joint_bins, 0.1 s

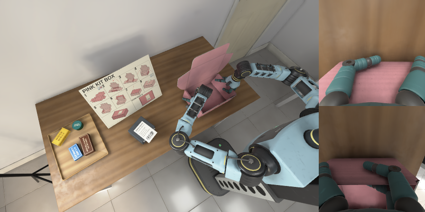R joints 65 38 -69 105 72 -98 -118, 449 -122 48, 1 2 -100, -100 -1 -1, 66, tips 19 -92 115, 19 -10 117, -19 -10 114, -19 -93 115. L joints 61 38 -72 104 66 -97 -118, 449 140 6, 1 6 -100, 100 1 1, 66, tips 19 92 115, 19 10 116, -19 10 115, -19 93 114. Torso joints 631. Base. Camera 225 535 898, 36 -21 -91, -48 -88 1

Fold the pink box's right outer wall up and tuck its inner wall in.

124 131 127 128 125 134 125 150 128 128 128 128 127 125 128 124 125 128 128 128 128 128 128 128 128 128 128 151 128 128 128 128 128 128 128 128 128 128 128 128 128 128 128 128
